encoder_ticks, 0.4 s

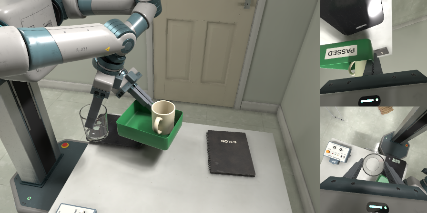R joints 122 50 -118 114 123 -96 45, 447 -310 224, -37 -8 -92, -19 98 0, 78. L joints 97 2 -110 118 37 -86 113, 595 -122 126, 76 -18 -62, 23 97 1, 2. Torso joints 637. Camera 754 -859 700, -15 79 -60, 98 19 0
3434,2619,706,3341,3446,957,2563,78,3151,2070,792,3388,2464,1071,3338,2,637

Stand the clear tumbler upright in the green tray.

3447,2476,749,3161,3524,900,2536,68,3150,2071,791,3391,2456,1069,3343,0,637
